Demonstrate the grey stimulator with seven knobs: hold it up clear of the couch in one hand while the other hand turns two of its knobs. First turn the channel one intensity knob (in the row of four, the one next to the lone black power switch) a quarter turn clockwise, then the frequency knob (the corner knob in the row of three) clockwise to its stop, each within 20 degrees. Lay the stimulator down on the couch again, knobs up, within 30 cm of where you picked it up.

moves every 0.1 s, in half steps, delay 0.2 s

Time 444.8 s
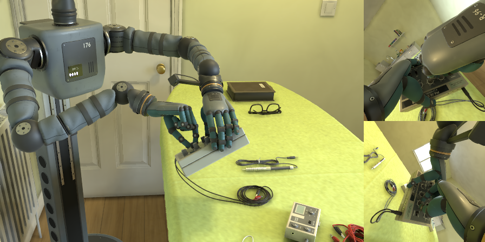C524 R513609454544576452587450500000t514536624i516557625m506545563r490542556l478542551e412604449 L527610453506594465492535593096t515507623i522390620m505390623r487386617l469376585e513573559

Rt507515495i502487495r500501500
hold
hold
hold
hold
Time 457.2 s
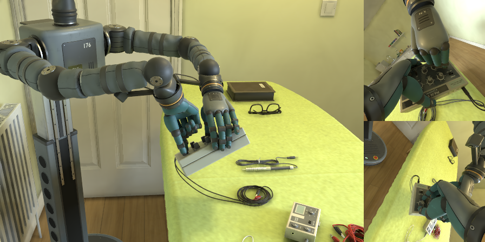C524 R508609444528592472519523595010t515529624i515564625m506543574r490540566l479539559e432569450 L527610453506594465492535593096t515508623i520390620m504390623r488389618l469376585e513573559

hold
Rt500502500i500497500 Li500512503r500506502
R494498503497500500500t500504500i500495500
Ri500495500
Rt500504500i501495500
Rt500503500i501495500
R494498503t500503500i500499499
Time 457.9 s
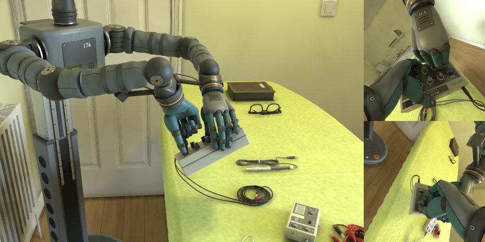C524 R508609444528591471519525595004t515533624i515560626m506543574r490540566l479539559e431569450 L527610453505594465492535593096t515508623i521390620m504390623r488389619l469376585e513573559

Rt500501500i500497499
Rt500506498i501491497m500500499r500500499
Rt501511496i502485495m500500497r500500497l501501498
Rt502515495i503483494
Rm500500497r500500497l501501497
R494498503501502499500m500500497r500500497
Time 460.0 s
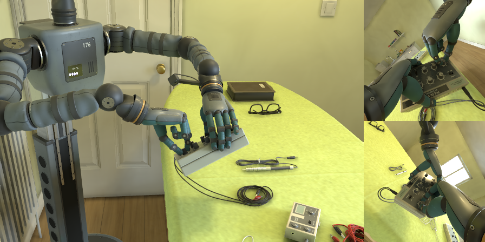C524 R507609444543590489588462529000t513536624i516557626m507545563r490543556l478542551e401587438 L526610453505594465492535593096t515508623i521390620m504390623r488389619l469376585e513573559

R496500504527552481500t507514495
R496500504528550483500
R497500503525546483500
R497502503524544484500
R497502503522540486500
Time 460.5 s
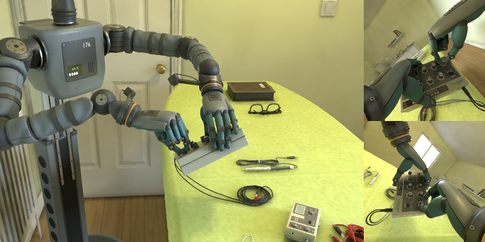C524 R507609444553584489580446475000t513536623i516557626m507545563r490543556l478542551e398601443 L526610453505594465493535593096t515508623i521390620m504390623r488389619l469376585e513573558

R497500503520536488500
R497500503515530490500
R496500504508518494500
R497500503
Rt507512496i502488495
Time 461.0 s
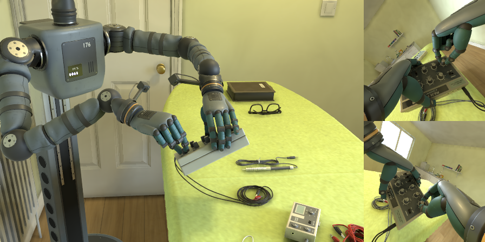C524 R507609444560579485557445439000t514536624i516557625m507545563r490543556l478542551e403612452 L527610453505594465493535593096t515508623i521390620m504390623r488389619l469376585e513573558

R497500503500500500500t506507498i501492497 Lt501464501i499511503r501505502
R497498503t505505499i501494498
Rm500500501r500500501l501500501
Rt503505499i501494499l500500501
Rt501502499i500498499m499500500r499500500l500499500
Rt500500499i500500499m500500499r500500499l500500499
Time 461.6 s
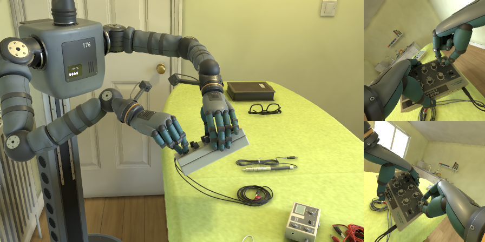C524 R507609444560579484555445437001t515535624i516557625m507545563r490543556l478542551e404613453 L527610453505594465493535593096t515508623i521390620m504390623r488388619l469376585e513573558

Rt500499500i500501500
Rt500498500i500501500
Rt500497500i500502500
Rt500496500i499505499m500500502r500500501l500500501
Ri499505499r500497503l500499503
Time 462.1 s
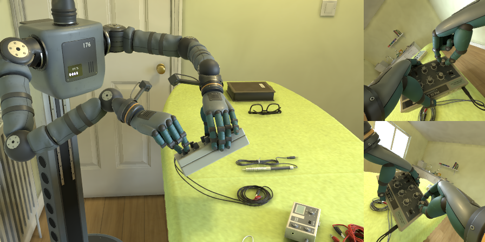C524 R507609444560579485555445437004t515533624i516560626m507545563r490542556l478542551e404613453 L526610453505594465493535593096t516508623i521390620m504390623r488388619l469376585e513573558

Rm500499507r500498506l501498506
Rt500499501m500499504r500499504l501499503
Ri500500501m500498505r500500503l500500502
R493494504m500499504r500501504l500500502
R485486507i500499500e498492490
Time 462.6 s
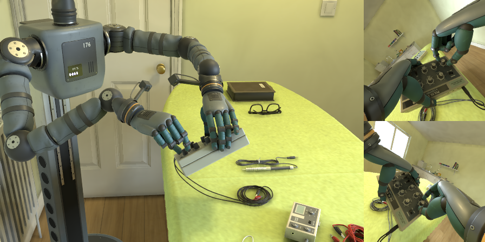C524 R507609444560579485555446437010t515529624i515566625m507543569r490540561l478540555e404613453 L527610453505594465492535593096t516507623i521390620m504390623r488388619l469376585e513573558

R469478509r500500502 L497496506499496501500
R456474508m499501502r500500502l500500502 L497498506499490504500t498464500i499512503
R458478506r500499501 L497502509499482507500
R468486505 L497506511500474511500
R482494502l501499501 L500510514500470514500
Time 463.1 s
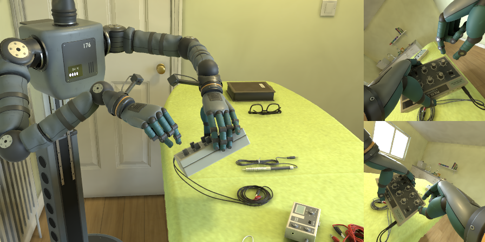C524 R500604445560578484555445437010t515529625i515565625m506543573r490541565l478540558e401612451 L527610453505594465487535593096t516507623i520390620m504390623r488388619l469376585e513573559

R493498501 L500510514499470516500
L499510513497468517500
L499508513497468514500e499510499
L499510513497468514500e499510496
L499508513499468516500e499510496
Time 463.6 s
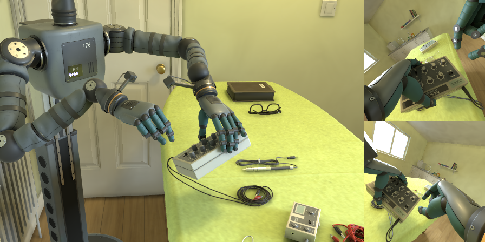C524 R497603446560579485555446437010t515529625i515565625m506543574r490540566l479539560e398612450 L527614456502594465456532584096t516507623i520390620m503390623r488388619l469376585e513574561

L500510514499468516500e499512493
L500506511497468514500
L500508514497468514500
L499510513499468516500
L500514514499468516500
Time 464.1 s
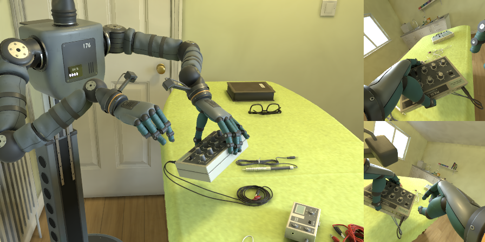C524 R497603446560579485555446437010t515529625i515565625m506543574r491540566l479539560e398612450 L528617459500593464429525566096t516507623i520390620m503390623r488388619l469376585e513577561

L499518513499468516500
L499524513499468516500
L502530513497470514500
L503536514499470513500
L502538513500468514500
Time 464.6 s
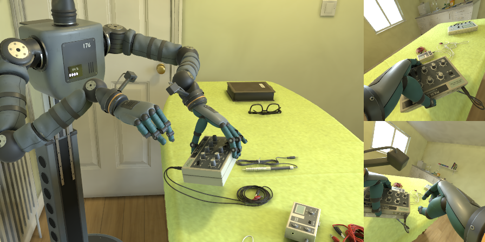C524 R497603446560579485555445437010t515529625i515565625m506543574r491540566l479539560e398612450 L528623462497593463409514540096t515507623i520390620m503390623r488388619l469376585e512582559

L500538514499468516500e491516483
L500540514497470514500e491516483
L502540513497474511500
L500542511500480508500t498465500i501513503r501505502
L499536507500486506500
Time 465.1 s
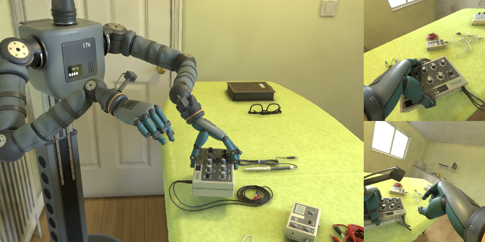C524 R497603446560579485555445437010t515529625i515565625m506543574r490540566l479539560e398612450 L529635466496592460401501511096t515507623i520389620m503390623r488388618l469376585e510587556

L499530504
L499518501
L499508501500500500500
L497502503
hold
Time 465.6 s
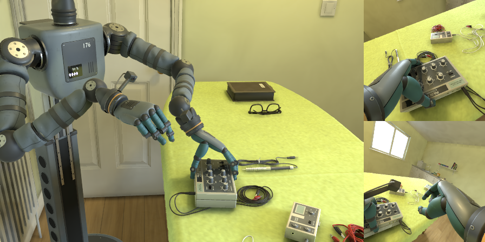C524 R497603446560579485555446437010t515529625i515565625m506543574r491540566l479539560e398612450 L530644466496591460400497503096t514507623i521390620m504390623r488388618l469376585e508592554

Lt500465501i500512504
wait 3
R500498503 Lt501465500
R501498501
hold
hold
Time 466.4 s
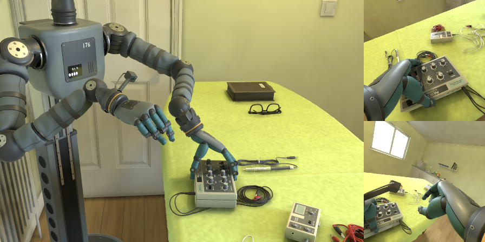C524 R497603446560579485555446437010t515529625i515565625m506543574r491540566l479539560e398612450 L530644466496591460400497503096t515507623i521389620m504390623r488387618l469376585e507593554

hold
L499500501t500482502i500507502m500506501r500503501
Lt499500500i500500501m500500501r500500501
Lt500501499i500499499m500499499r500499499
Lt500501499i500499499m500499499r500499499
Lt500501499i500498498m500498498r500498498
Lt500502499i500497498m500497498r500497498
Lt500509497i500489493m500490493r500492494l500499499
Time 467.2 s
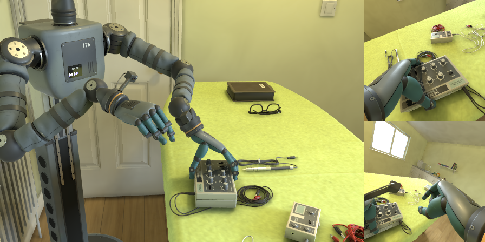C524 R497603445560579485555446437010t515529625i515565625m506543574r491540566l479539560e398612450 L530645466496592460400497503096t515510622i521388619m504388622r488386617l469376585e507593554

Lt500515495
Lt500513495i500493496l500499499
Lt499508496i500499500r500498499
Lt497504497i500502502
L499500501t500503498i500502502
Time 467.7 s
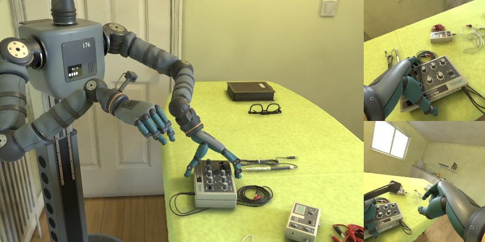C524 R497603446560579485555445437010t515529625i515565625m506543574r491540566l479539560e398612450 L529645466496592460400497503096t515525616i521376612m504378615r488377611l469375584e507593554

L499496501t501502498i500501501
L499490504t502501499
L500476508
L502458513l501501502
L500438517l501502503e514468514
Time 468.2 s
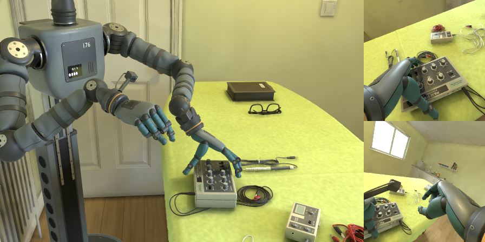C524 R497603445560579485555446437010t515529625i515565625m506543574r491540566l479539560e398612450 L530643467496592460400497503096t515529613i521378614m504377615r488377611l469375584e508592555

L500420525l501503504e517460520
L498414531l501503504e516460524
L496416533l501503504
L497430528
L497452520
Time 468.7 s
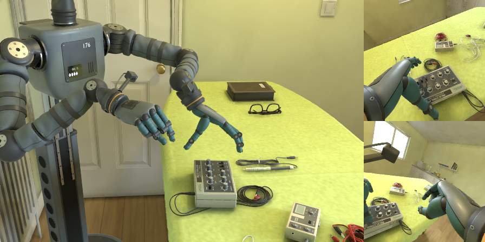C524 R497603446560579485555446437010t515529625i515565625m506543574r491540566l479539560e398612450 L530624473496591460400497503096t515529613i521378614m504377615r488377611l471379588e511584560

L497472511
hold
hold
L499500501
hold
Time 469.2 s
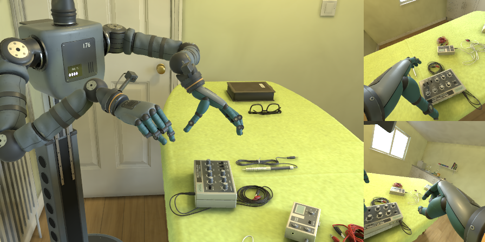C524 R497603446560579485555446437010t515529625i515565625m506543574r491540566l479539560e398612450 L530615476496592460400497503096t515529613i521378614m504377615r488377611l472382591e513579564

hold
hold
hold
hold
hold
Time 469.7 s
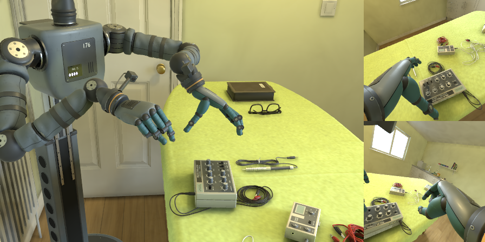C524 R497603446560579485555445437010t515529625i515565625m506543574r491540566l479539560e398612450 L530615476496592460400497503096t515529613i521378614m504377615r488377611l472382591e513579564

hold
hold
hold
hold
hold
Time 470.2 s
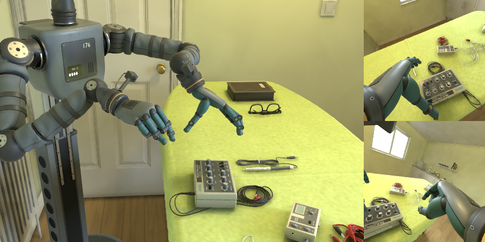C524 R497603446560579485555445437010t515529625i515565625m506543574r490540566l479539560e398612450 L530615476496592460400497503096t515529613i521378614m504377615r488377611l472382591e513579564

done
